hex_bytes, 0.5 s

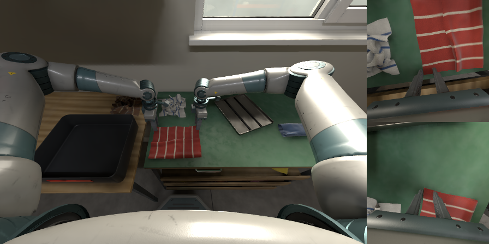R 84 593 435, 0 100 -3, 9 -3 -100, 35. L -164 593 424, -2 100 -3, 1 -3 -100, 32. Base. Head 0 52. Camera 621, 0 79 61, 100 0 0

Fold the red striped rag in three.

8007F583980C8027FFBAC7FC7EF832814801800B94800800800800800
